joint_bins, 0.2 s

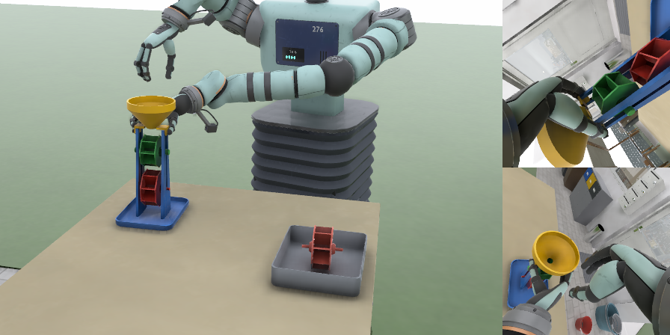R joints 123 50 -109 87 -120 84 -112, 607 -158 1110, 1 1 -100, 87 -49 0, 39, tips 13 14 105, 18 66 106, 3 65 106. L joints 82 8 -73 62 10 -54 21, 668 -131 1002, 93 26 -28, -27 96 0, 65, tips 14 -3 106, 17 -80 106, 3 -80 105. Torso joints 250. Base. Camera 1793 647 1366, -86 -41 -31, -44 90 3

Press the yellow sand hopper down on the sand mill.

137 154 129 167 119 139 137 159 128 128 128 128 128 128 128 128 128 129 129 129 129 130 128 127 157 128 128 128 128 128 128 128 128 128 128 128 128 128
